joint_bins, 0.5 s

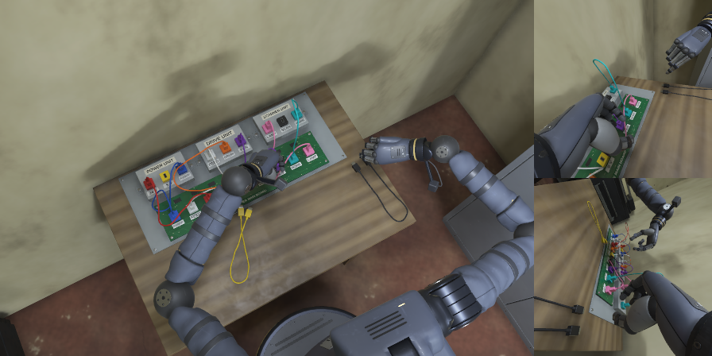R joints 1 74 -2 106 116 -46 -86, 514 -348 125, 57 12 -81, 19 95 27, 14, tips 15 26 124, 15 67 125, 6 43 74, -10 40 66, -21 39 59. L joints 73 18 -65 85 78 -64 23, 561 -76 169, -24 -28 -93, -72 69 -3, 16, tips 15 -25 125, 15 -68 125, 7 -43 74, -10 -40 66, -22 -39 60. Torso joints 662. Base. Camera 152 223 1489, 30 -19 -94, -47 -88 3

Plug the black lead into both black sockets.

94 106 160 125 124 125 38 36 128 128 128 128 128 128 128 128 128 128 128 128 128 128 128 128 127 134 126 156 113 93 43 128 128 128 128 128 128 128 128 128 128 128 128 128 128 128 127 128 128 128
